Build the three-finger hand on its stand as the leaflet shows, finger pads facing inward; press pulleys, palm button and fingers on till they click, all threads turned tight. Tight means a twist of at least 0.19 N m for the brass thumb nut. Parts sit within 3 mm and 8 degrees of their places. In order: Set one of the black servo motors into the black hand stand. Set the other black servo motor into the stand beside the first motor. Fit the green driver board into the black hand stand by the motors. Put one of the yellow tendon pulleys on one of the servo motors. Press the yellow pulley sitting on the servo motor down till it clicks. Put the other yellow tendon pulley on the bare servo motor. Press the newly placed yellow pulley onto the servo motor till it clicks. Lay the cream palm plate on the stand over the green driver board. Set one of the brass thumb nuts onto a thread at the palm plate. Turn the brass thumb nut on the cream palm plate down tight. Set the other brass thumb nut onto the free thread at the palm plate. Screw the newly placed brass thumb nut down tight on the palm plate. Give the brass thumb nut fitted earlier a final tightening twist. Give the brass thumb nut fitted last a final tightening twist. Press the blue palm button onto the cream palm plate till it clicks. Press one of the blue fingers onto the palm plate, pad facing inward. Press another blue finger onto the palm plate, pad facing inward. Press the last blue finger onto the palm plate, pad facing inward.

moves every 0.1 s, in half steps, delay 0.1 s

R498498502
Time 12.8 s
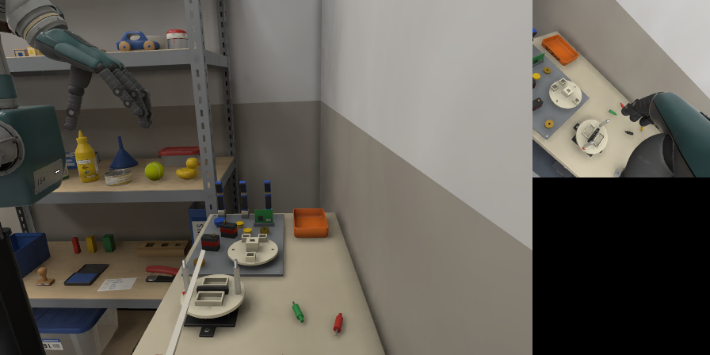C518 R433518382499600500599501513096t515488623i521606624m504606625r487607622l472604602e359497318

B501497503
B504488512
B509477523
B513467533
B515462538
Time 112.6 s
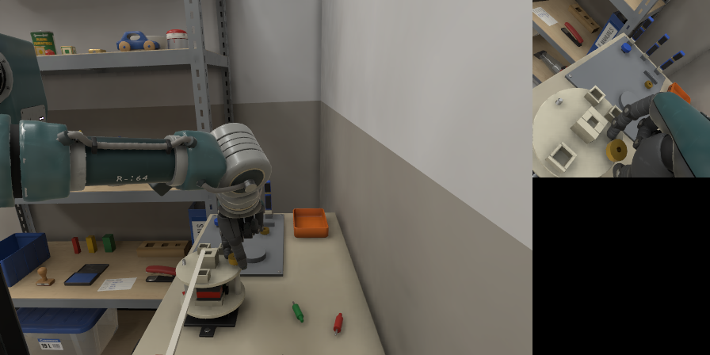C518 R480576375500600500487500599011t503527624i528562626m507544570r490541561l478541556e419511308

Rt510512499i493487497
Rt511507500i494491497
Rt510507499
Rt511507498i494492496
Rt511508498
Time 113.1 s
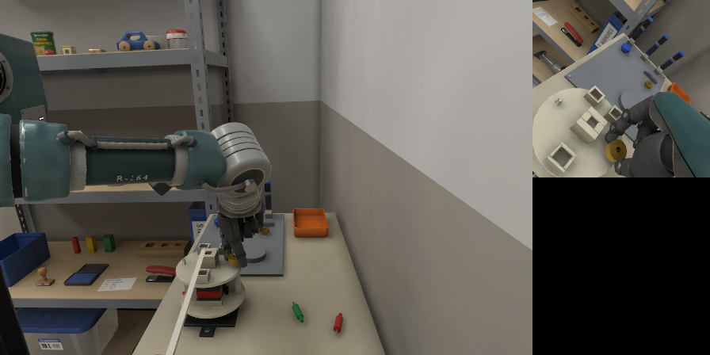C518 R480576375500600500487500599002t503533624i528556626m507544570r490541561l478541556e419511308

Rt512509498i493491496
Rt512510497i493491496
Rt513511496
Ri496489496
Rt510513496
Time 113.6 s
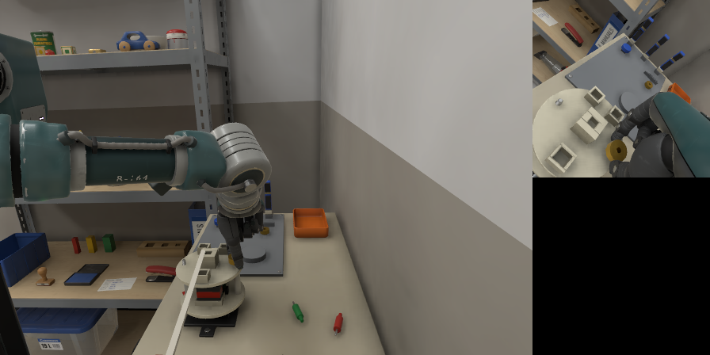C518 R480576375500600500487500599009t510529624i520561626m507544570r490541561l478541556e419511308

Rt504500500i497500500
Rt503497500i498503500
Rt502496499i499504499
R498500502t498497499i502503499
Rt491499500i508500500
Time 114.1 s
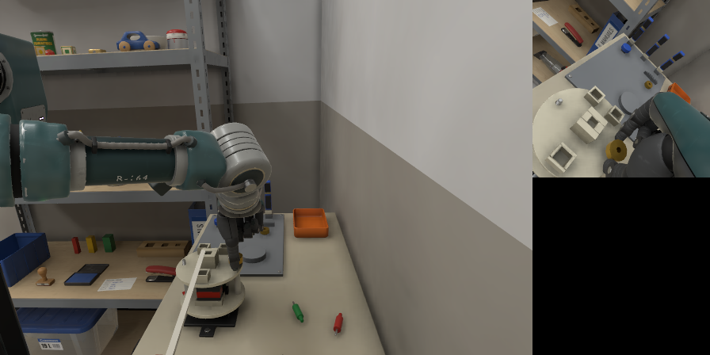C518 R480576375500600500487500599014t517525624i515565626m507544570r490541561l478541556e419511308

Rt485504500i513496500
Rt485507500i513493500
Rt492509500i507492499
Rt501510500i499491499
Rt509512499i494488497
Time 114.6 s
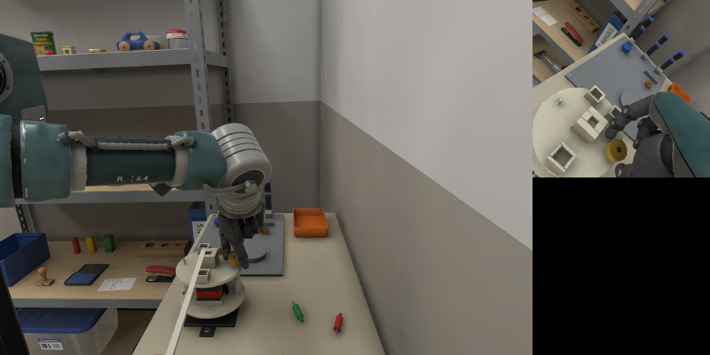C518 R480576375500600500487500599007t500530624i531560625m507544570r490541561l478541556e419511308

Rt510512498i493488496
Rt511507499i494491497
Rt511507499
Rt512507498i494491496
Rt512508498i494491496
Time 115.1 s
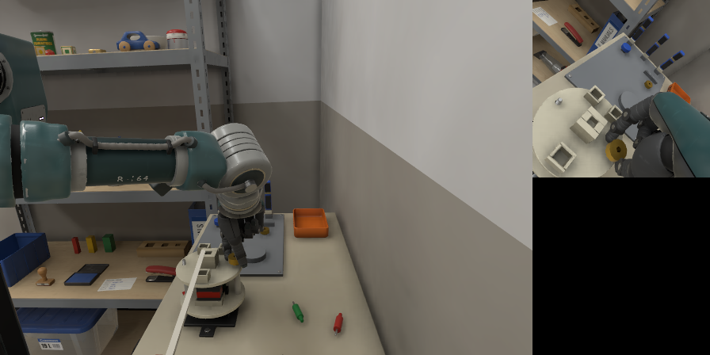C518 R480576375500600500487500599003t503533624i528557626m507544570r490541561l478541556e420511308

Rt512509497i493491495
Rt513511497i494490496
Ri494489496
Rt511513496
hold
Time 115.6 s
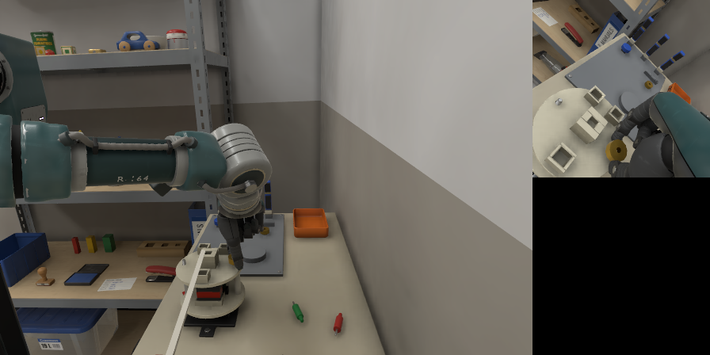C518 R480576375500600500487500599010t511528624i519562626m507544570r490541561l478541556e420511308

Rt504499499i499501499
Rt502496500i499504500
Rt499496500i500504500
Rt494498500i506502500
Rt488502500i512498500
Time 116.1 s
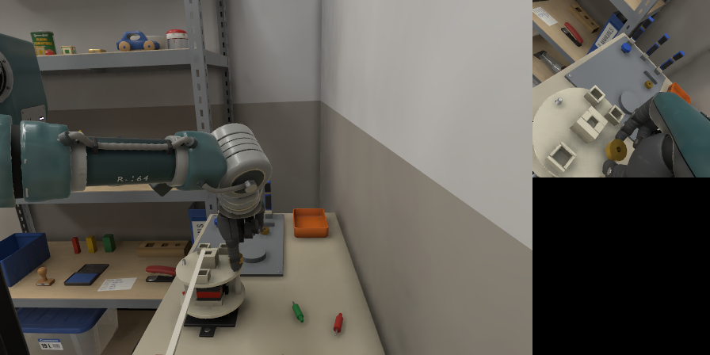C518 R480576375500600500487500599016t516524624i515566626m507544570r490541561l478541556e419511308

Rt485507500i514494500
Rt489508500i510492500
Rt497509500i502491499
Rt506511499i496489497
Rt510512498i493488496
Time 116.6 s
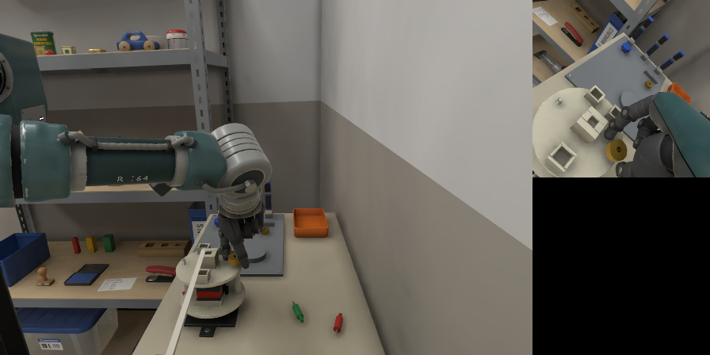C518 R480576375500600500487500599005t500531624i531558626m507544570r490541561l478541556e419511308

Rt511508499i494491497
Ri494492497
Rt511507499
Rt511508498i494492496
Rt512509497i494491496
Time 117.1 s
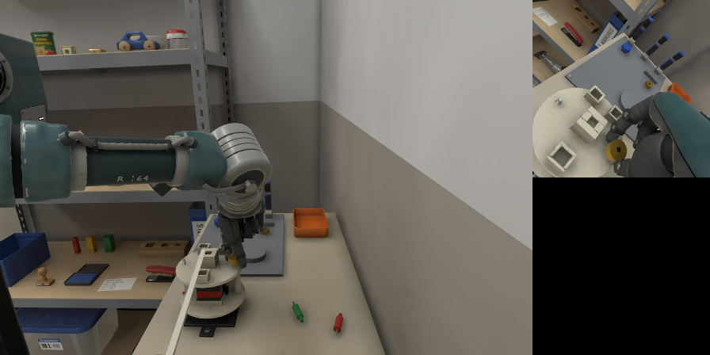C518 R480576375500600500487500599004t504532625i527557626m507544570r490541561l478541556e420511308

Rt512510497i494491496
Rt511511496i494490496
Rt510513496i495489496
Rt509513496
Rt503500500i498501500
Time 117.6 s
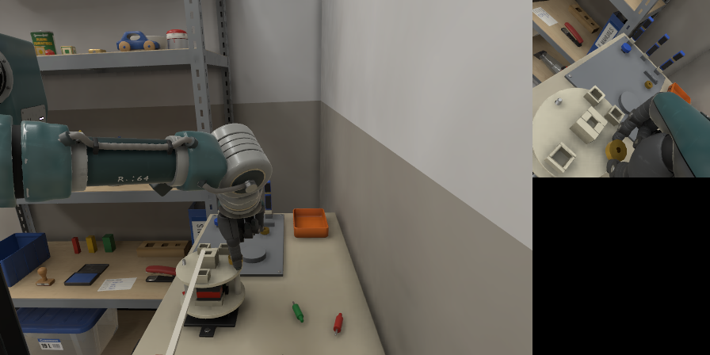C518 R480576375500600500487500599010t513528624i517561626m507544570r490541561l478541556e420511308

Rt502496500i499504500
Ri500505500
Rt496497499i503503499
Rt489500500i509500500
Rt485505500i514495500
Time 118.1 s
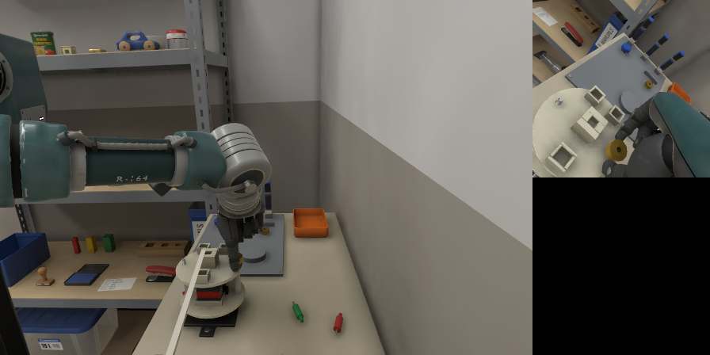C518 R480576375500600500487500599016t516524624i516566626m507544570r490541561l478541556e419511308

Rt487507500i513493500
Rt494509499i506492499
Rt503510499i498490498
Rt509512499i493488497
Rt511508500
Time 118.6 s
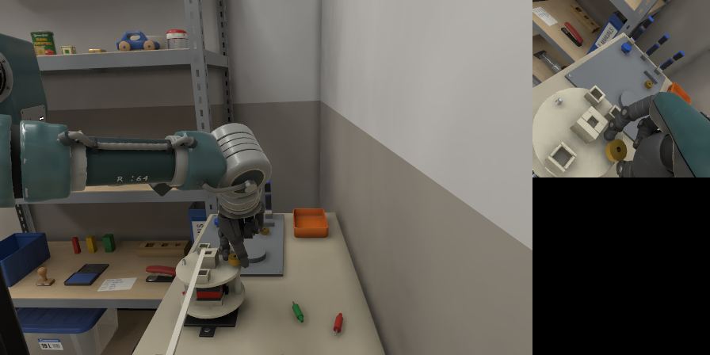C518 R480576375500600500487500599002t501533624i530556625m507544570r490541561l478541556e419511308

Ri494491497
Rt510507499i494492497
Rt511508498i494492496
Rt512508497i494492496
Rt513509497i494491496
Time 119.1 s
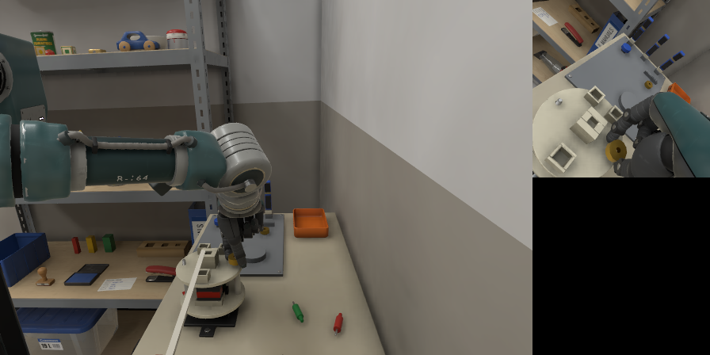C518 R480576375500600500487500599004t504532624i526558626m507544570r490541561l478541556e420511308

Rt513510497i494490496
Ri495489496
Rt510513496i497488496
Rt505501500i497501500
Rt503498499i498503499
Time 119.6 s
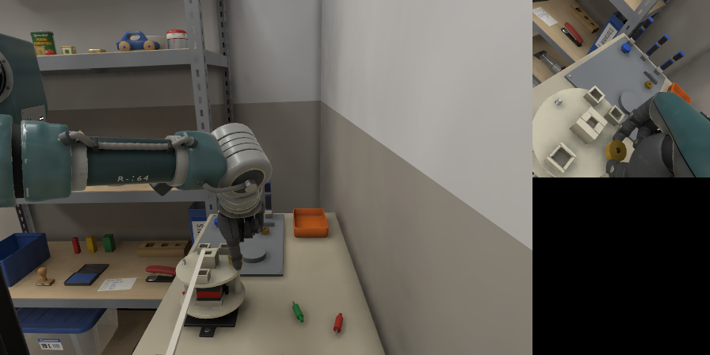C518 R480576375500600500487500599010t513527625i518561626m507544570r490541561l478541556e420511308

Rt502496499i498504499
Rt499497499i501503499
Rt493499500i507501500
Rt486503500i512497500
Rt485507500i514493500
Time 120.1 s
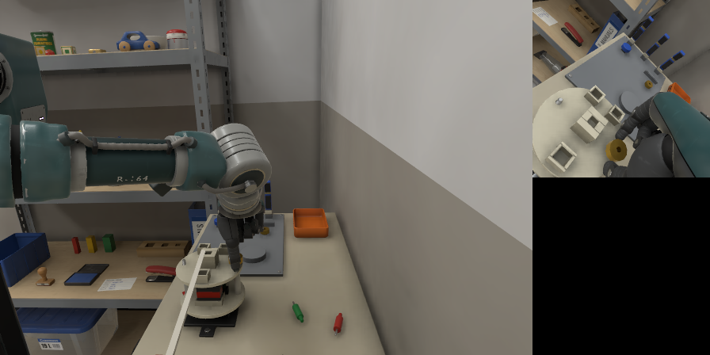C518 R480576375500600500487500599017t514524624i518566625m507544570r490541561l478541556e419511308

Rt491508500i509492500
Rt499509500i501491499
Rt507511499i494489497
Rt510512499i493488497
Rt511508499i494491497
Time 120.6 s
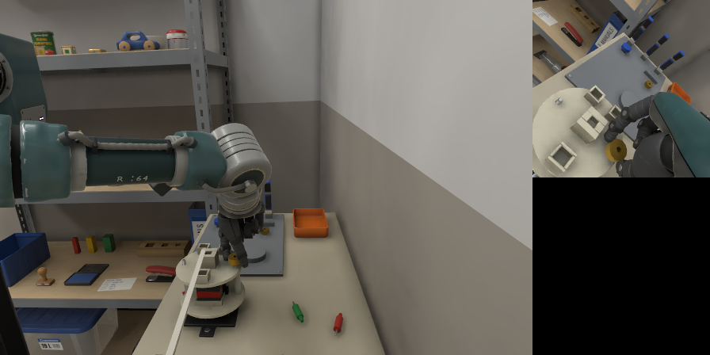C518 R480576375500600500487500599002t501533624i529556625m507544570r490541561l478541556e419511308

hold
Rt511508498i494491496
Rt512508498i494491496
Rt512509497i493491496
Rt513510497i494490496
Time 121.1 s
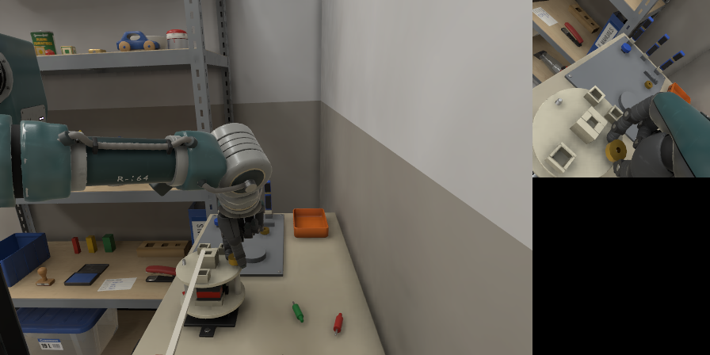C518 R480576375500600500487500599005t505531624i526558626m507544570r490541561l478541556e420511308

Rt512512496i494489495
Rt511513496
Rt509514496i498487496
Rt504500500i498501500
Rt502497500i499504500
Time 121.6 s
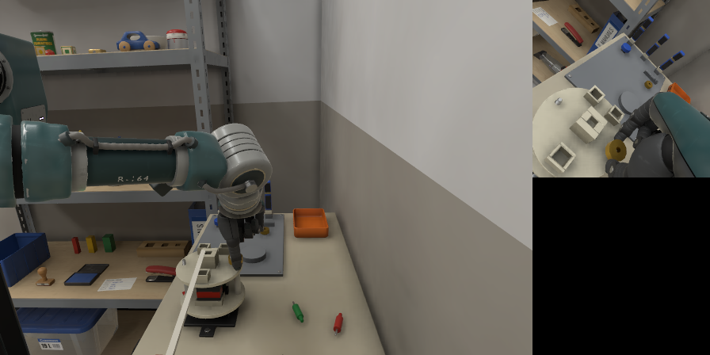C518 R480576375500600500487500599011t514527624i516562626m507544570r490541561l478541556e420511308

Rt501496500
Rt496498500i505502500
Rt489501500i511499500
Rt484506500i514495500
Rt487508499i512493499
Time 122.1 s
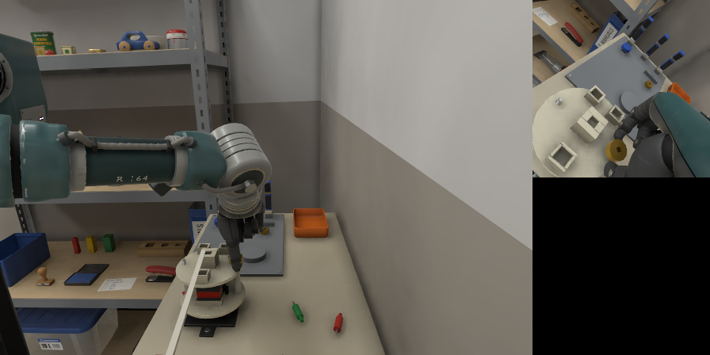C518 R480576375500600500487500599016t511524625i521566626m507544570r490541561l478541556e419511308

Rt496509499i504492499
Rt505510499i497489498
Rt509512499i492487497
Rt511508500
Ri495492497
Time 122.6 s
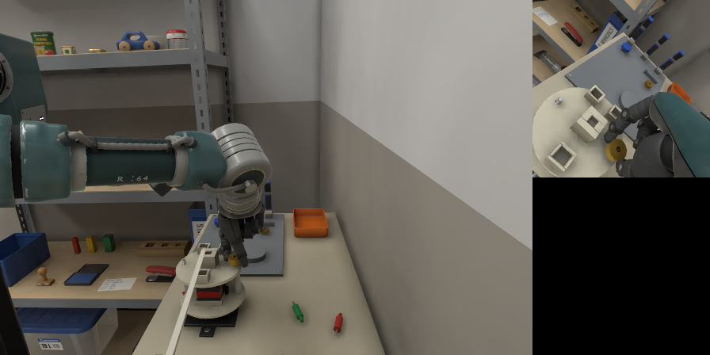C518 R480576375500600500487500599001t502534624i529555625m507544570r490541561l478541556e419511308

Rt511507498i495492496
Rt511508498i494492496
Rt512509497i493492496
Rt512510497i494491496
Rt511511497i494490496
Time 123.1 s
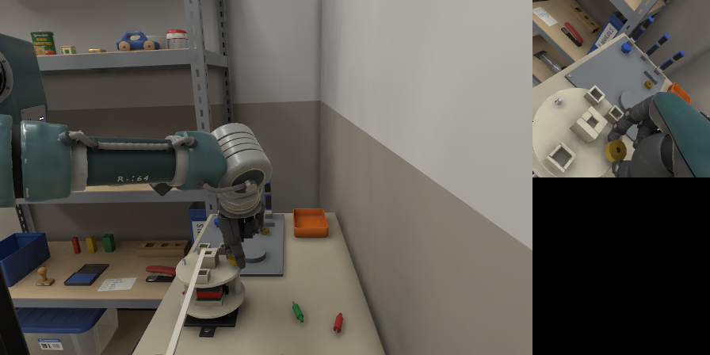C518 R480576375500600500487500599007t507530624i524559626m507544570r490541561l478541556e420511308

Rt510512496
Rt509513496i497488496
Rt504500499i498501500
Rt502497500i499504500
Rt501496500i499505500
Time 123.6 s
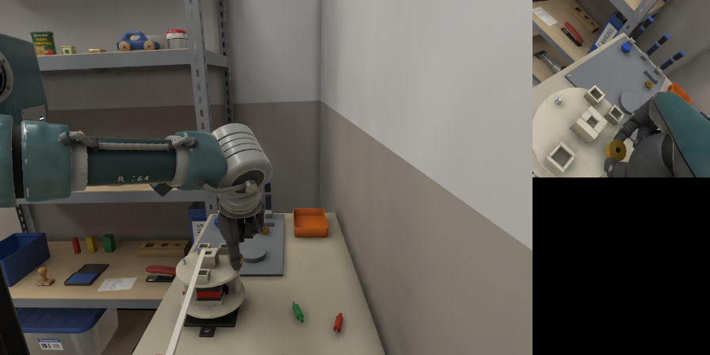C518 R480576375500600500487500599011t516528624i516562626m507544570r490541561l478541556e420511308

Rt498497500i502503500
R498500502t491499500i508500500
Rt485504500i513496500
Rt485507500i513493500
Rt492508499i507492499
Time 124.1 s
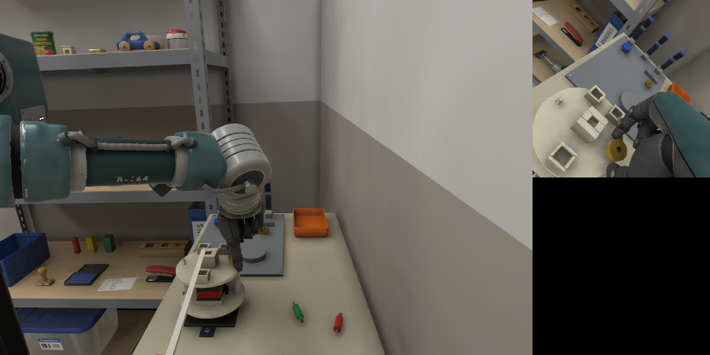C518 R480576375500600500487500599016t511524624i521566626m507544570r490541561l478541556e419511308

Rt501510499i499491498
Rt509512499i494488497
Rt510512499i493488497
Rt511507499i495491497
Ri495492496
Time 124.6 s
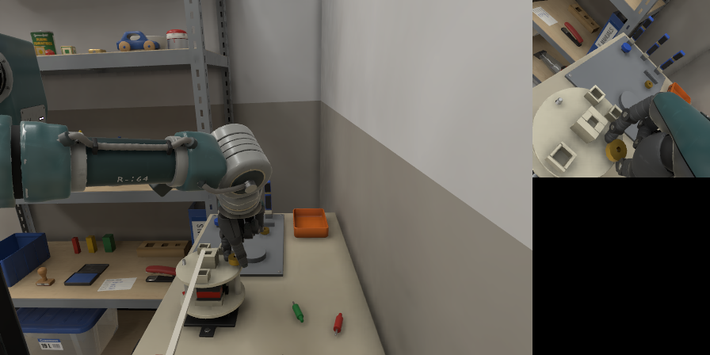C518 R480576375500600500487500599001t502534624i528556626m507544570r490541561l478541556e420511308

Rt511507498i494492496
Rt512508498i493492496
Rt512509497i493491496
Rt512510497i494490496
Rt512512497i495489496
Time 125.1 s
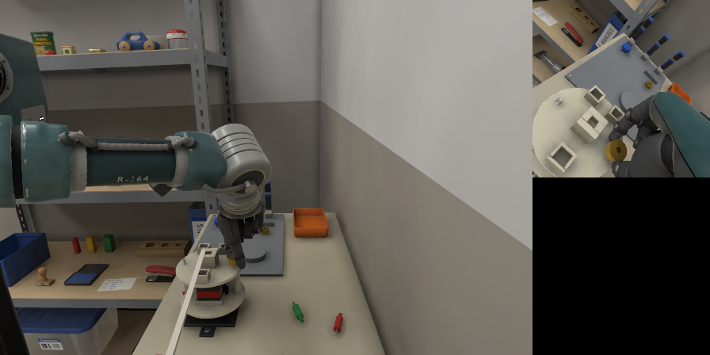C518 R480576375500600500487500599007t507530624i523560626m507544570r490541561l478541556e420511308

Rt511513496
hold
Rt503499499i499502499
Rt502496500i499504500
Rt500496500i500504500
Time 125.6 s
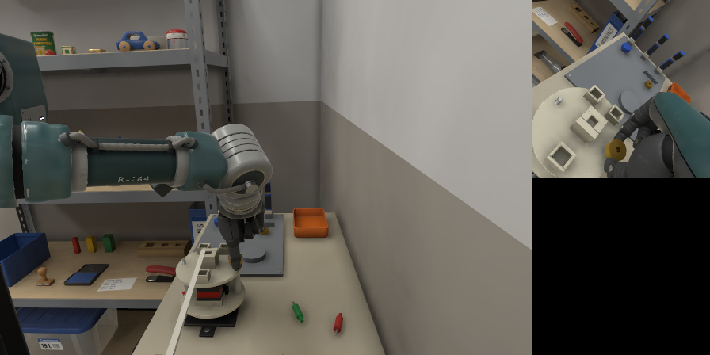C518 R480576375500600500487500599011t516527624i516563626m507544570r490541561l478541556e420512308

Rt494498500i505502500
Rt487502500i511498500
Rt484506500i514494500
Rt489508500i510492500
Rt498509500i503491499
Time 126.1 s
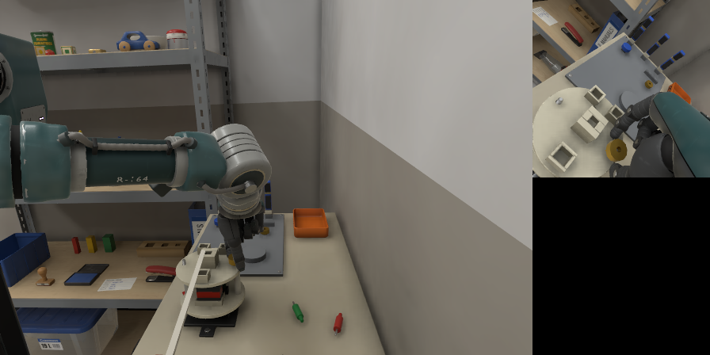C518 R480576375500600500487500599014t507525624i524565626m507544570r490541561l478541556e419511308

Rt506511499i495489497
Rt510512498i493488496
Rt511508499i494491497
hold
Rt511507498i494491496
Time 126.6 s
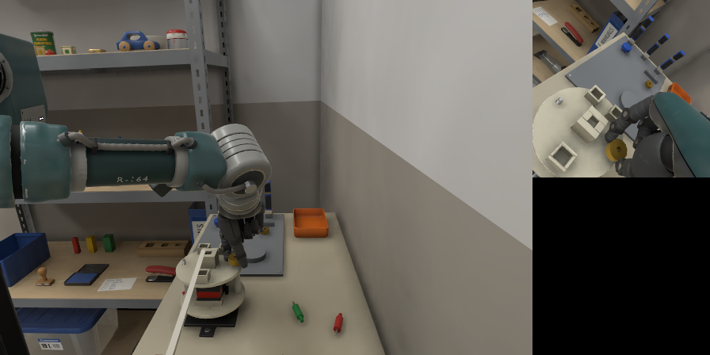C518 R480576375500600500487500599002t503533624i528557626m507544570r490541561l478541556e419511308

Rt511508498i493491496
Rt512509497
Rt513510497i494490496
Ri495489495
Rt511513496i495488495
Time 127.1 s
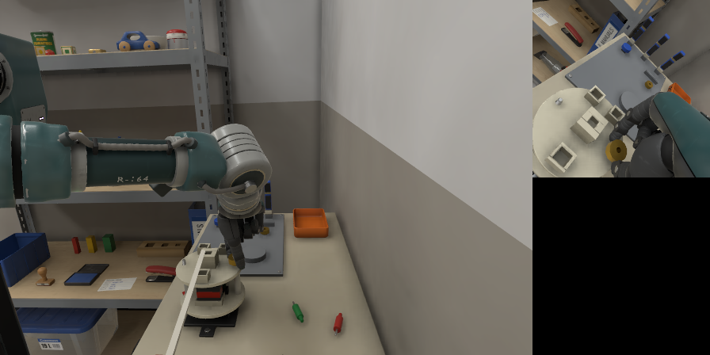C518 R480576375500600500487500599008t508529624i522561626m507544570r490541561l478541556e420512308

Rt510514496i498487496
Rt505500500i498500500
Rt503497500i499503500
Rt501496499i499504499
Rt497498499i503502499
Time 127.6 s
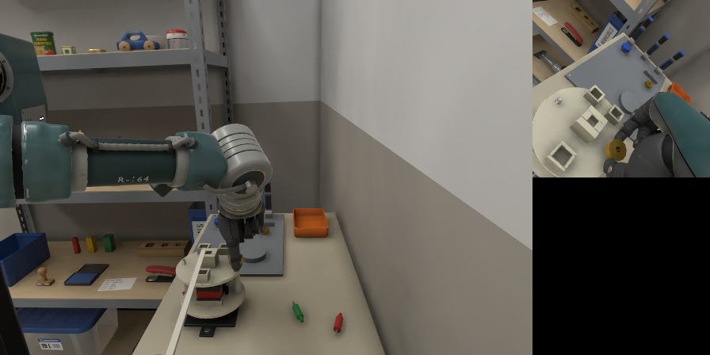C518 R480576375500600500487500599014t516526625i515564626m507544570r490541561l478541556e420511308

Rt490500500i510499500
Rt485505500i514495500
Rt486508500i513493500
Rt494509500i506492500
Rt503510499i498490498
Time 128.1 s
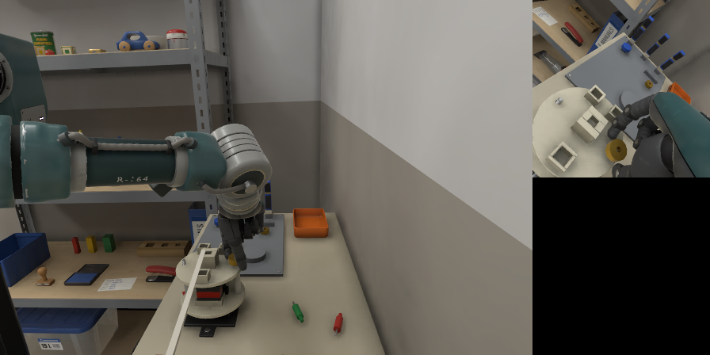C518 R480576375500600500487500599010t502528624i530562626m507544570r490541561l478541556e419511308

Rt509512499i492488497
Rt511508500
Rt511507499
Ri495492497
Rt511508498i494491496
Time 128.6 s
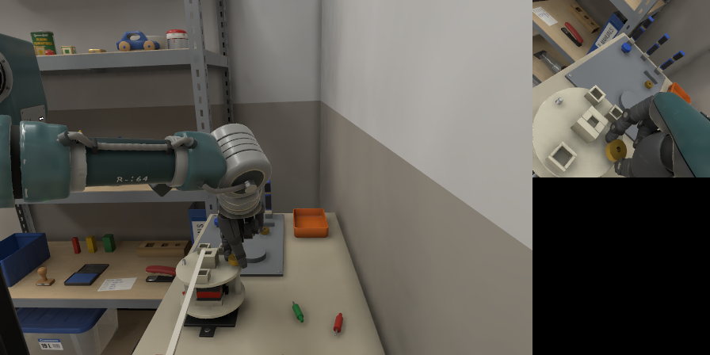C518 R480576375500600500487500599003t503533625i528557626m507544570r490541561l478541556e420511308

Rt511509497i494491495
Rt512510496i494491495
Rt511511496i494490495
Rt510512496i495489496
Rt508513496
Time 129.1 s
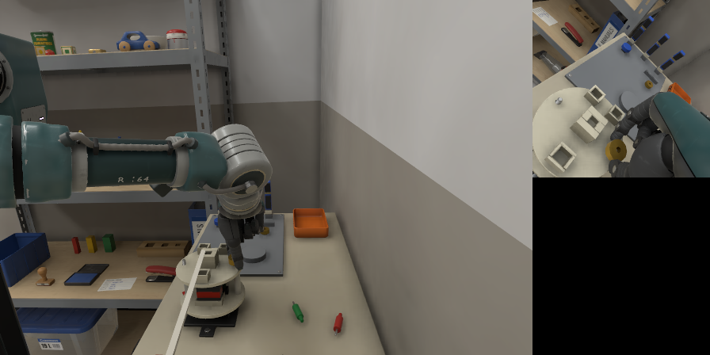C518 R480577375500600500487500599008t510529624i522560625m507544570r490541561l478541556e420512308

Rt503500500i497501500
Rt502497500i498503500
Rt502495500i499505500
Rt499497500i501503500
Rt492499500i507501500
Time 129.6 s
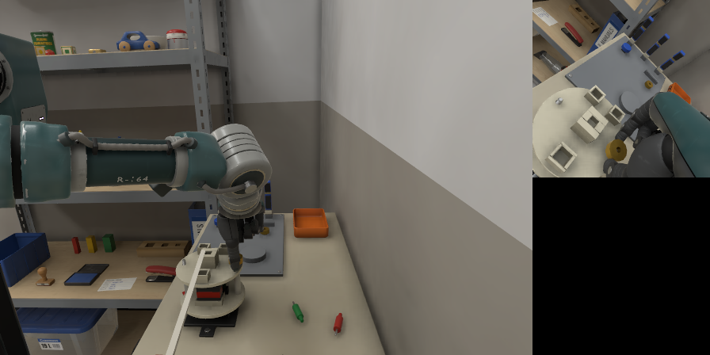C518 R480576375500600500487500599014t517525624i515565626m507544570r490541561l478541556e419511308

Rt486503500i513497500
Rt485507500i514493500
Rt491508500i509492500
Rt500510500i501491499
Rt507512499i494489497
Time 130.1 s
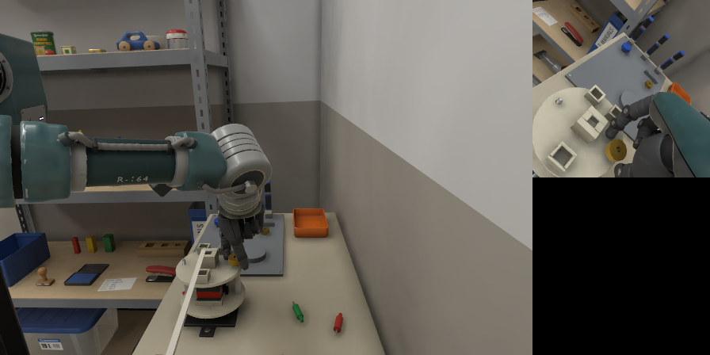C518 R480576375500600500487500599010t501528624i530562626m507544570r490541561l478541556e419511308

Rt510512498i492488496
Rt510507499i494491497
Rt511506499i495491497
Ri495492496
Rt512508498i494491496
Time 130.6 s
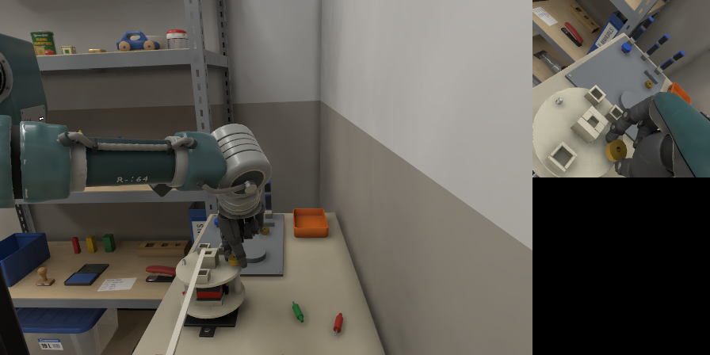C518 R480576375500600500487500599002t503534624i527556626m507544570r490541561l478541556e420511308

Rt512509497i494491496
Rt512510497i494490496
Rt511511496i494489495
Rt511513496i496489496
Ri498488496
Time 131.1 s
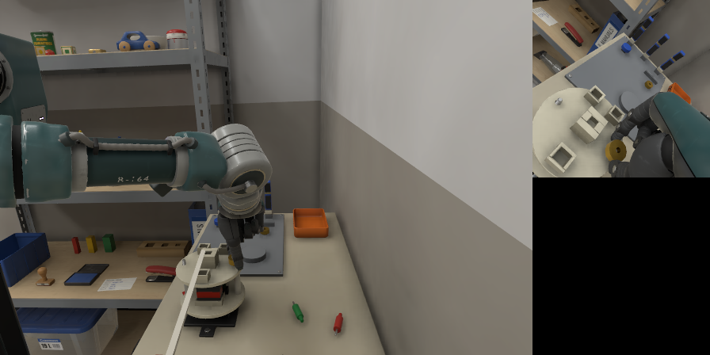C518 R480576375500600500487500599009t511528625i519561626m507544570r490541561l478541556e420512308

Rt503499500i498502500
Rt502496500i499504500
Ri500504500
Rt495497500i504502500
Rt488501500i510499500
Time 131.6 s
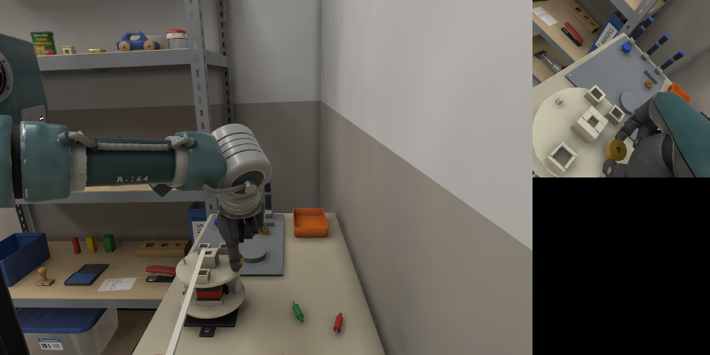C518 R480576375500600500487500599014t516525624i515565626m507544570r490541561l478541556e419511308

Rt484505500i514495500
Rt487508499i512493499
Rt496509499i504492499
Rt505511499i497489498
Rt510512499i493487497
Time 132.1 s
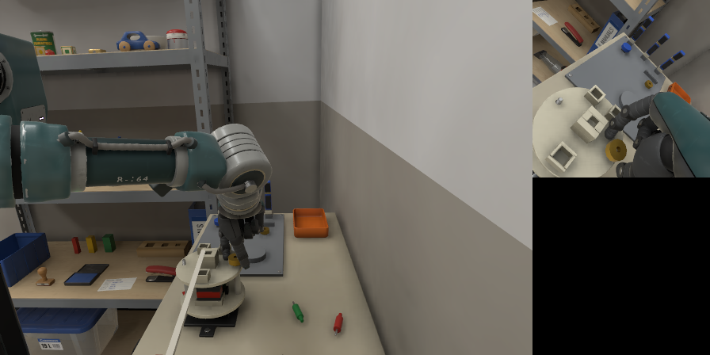C518 R480576375500600500487500599006t499531624i531559625m507544570r490541561l478541556e419511308

Rt511508500i494490497
Rt511507499
Ri494491496
Rt511508498i493491496
Rt512509497i493491495
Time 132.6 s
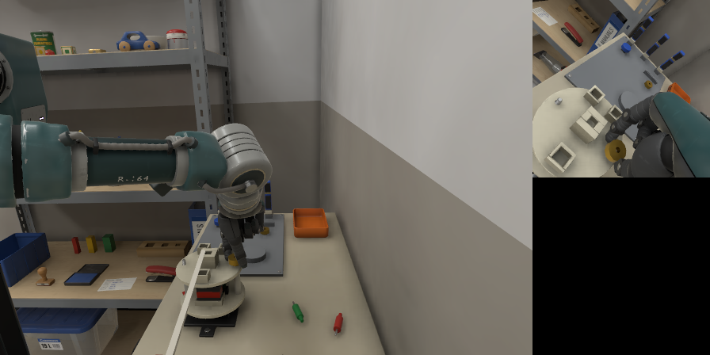C518 R480576375500600500487500599004t504532624i527557626m507544570r490541561l478541556e420511308

Rt513510497i493491496
Rt513511497i494489496
Rt512512497i495488496
Rt510514496
Rt505500499i499500499
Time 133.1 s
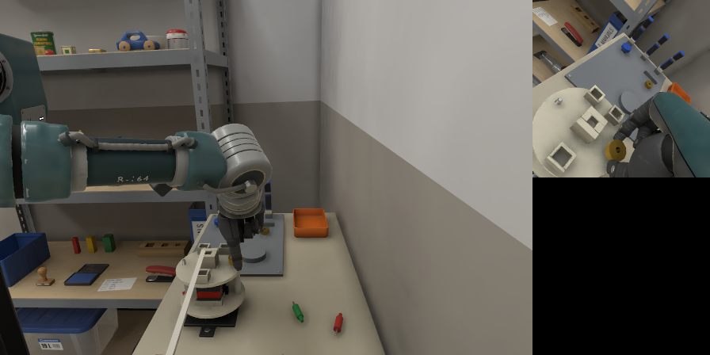C518 R480576375500600500487500599011t513528625i516562626m507544570r490541561l478541556e420511308

Rt502497499i500503499
Rt501496499i500504499
Rt498497500i502503500
Rt491500500i508500500
R498500502t485504500i513496500
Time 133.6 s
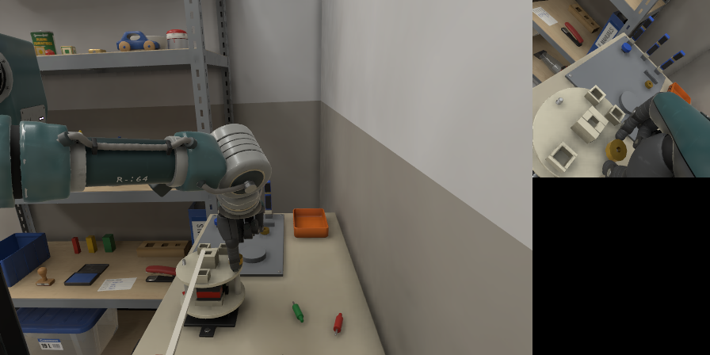C518 R480576375500600500487500599017t515524624i517567625m507544570r490541561l478541556e419511308

Rt485507500i513493500
Rt492508500i507492500
Rt501510500i499490499
Rt508512499i493488497
Rt510512498i493488496
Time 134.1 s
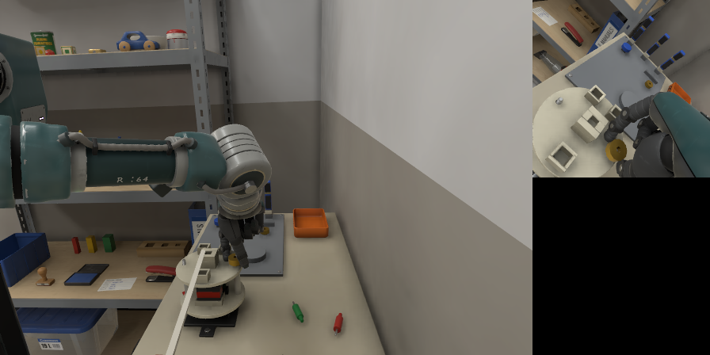C518 R480577375500600500487500599002t501534624i529556625m507544570r490541561l478541556e419512308

Rt511507499i495492497
Ri495492497
Rt511507498i494492496
Rt512508498i494492496
Rt512509497i494491496
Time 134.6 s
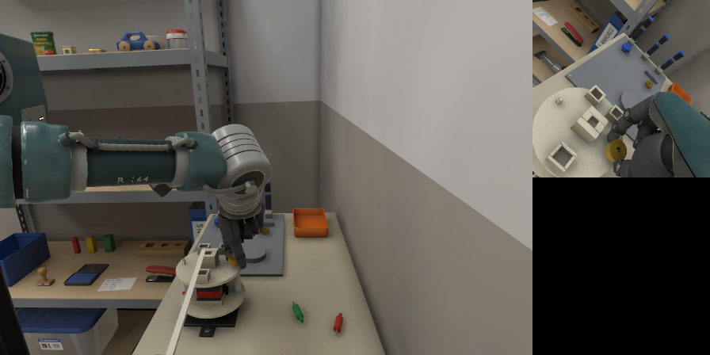C518 R480577375500600500487500599004t504532624i526558626m507544570r490541561l478541556e420512308

Rt512510497i494490496
Rt511512496i495489496
Ri497488496
Rt508514496i499488496
Rt503498500i498502500
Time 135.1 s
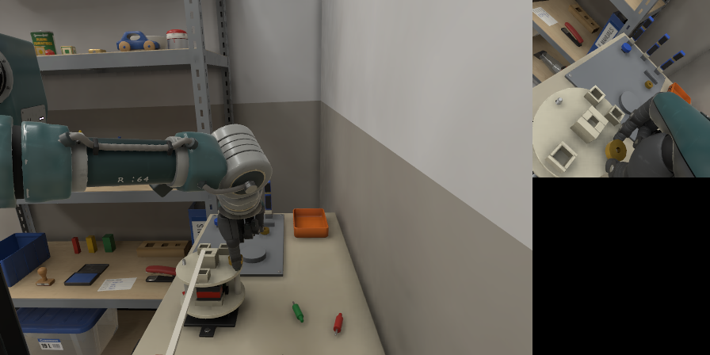C518 R480577375500600500487500599010t514528624i516561626m507544570r490541561l478541556e420512308

Rt502495500i499505500
Rt500495500
Rt494498500i506502500
Rt487502500i512498500
Rt484507500i514494500
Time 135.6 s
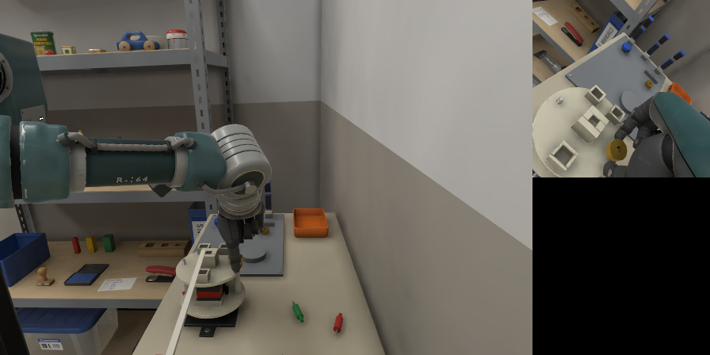C518 R480577375500600500487500599016t513524624i519566626m507544570r490541561l478541556e419511308

Rt489508499i510493499
Rt498509499i502492499
Rt506511499i496489498
Rt510512499i493487497
Rt511507500i494491497
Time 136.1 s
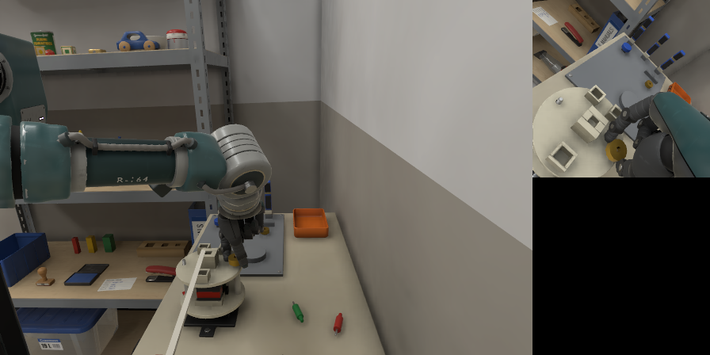C518 R480577375500600500487500599001t502534624i529556625m507544570r490541561l478541556e419512308

hold
Rt511507498i494492496
Rt511508498i494491496
Rt512509497i494491495
Rt512510497i494490496
